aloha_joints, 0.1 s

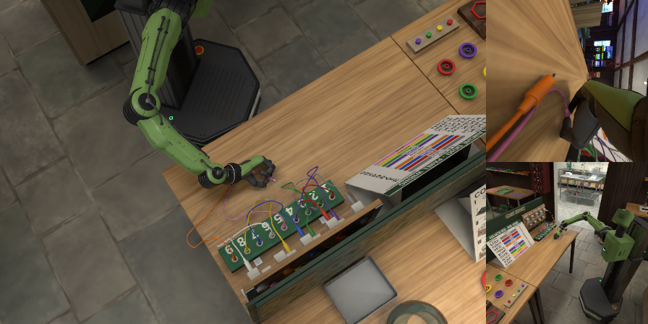R joints -31 97 76 46 13, 505 -518 823, 78 -9 -62, 12 99 0, 0, tips 18 36 106, 18 58 108, 7 43 73, -10 40 65. Torso joints 522. Base. Camera 698 -1079 2512, -16 33 -93, 95 31 -6
[-0.546, 1.688, 1.320, 0.807, 0.227, 0.00, 0.018, 0.036, 0.106, 0.018, 0.058, 0.108, 0.007, 0.043, 0.073, -0.010, 0.040, 0.065, 0.522, 0.000, 0.000, 0.000]

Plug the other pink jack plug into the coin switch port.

[-0.551, 1.684, 1.322, 0.801, 0.221, 0.01, 0.019, 0.054, 0.095, 0.022, 0.039, 0.095, 0.007, 0.043, 0.070, -0.010, 0.040, 0.062, 0.525, 0.000, 0.000, 0.000]
